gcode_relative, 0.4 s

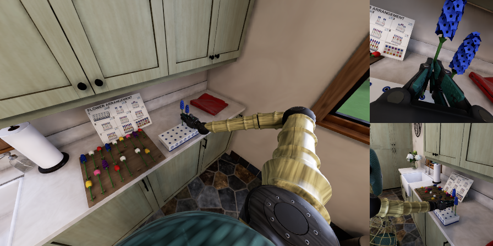R 812 -460 161, 98 12 -13, 13 -99 0, 5. Base. Camera 122 -46 762, 65 -41 -64, -53 -85 0

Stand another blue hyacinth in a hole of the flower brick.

G91 G1 X-0.6 Y-0.7 Z-30.6 A0.0 B0.0 C0.0 S0.3
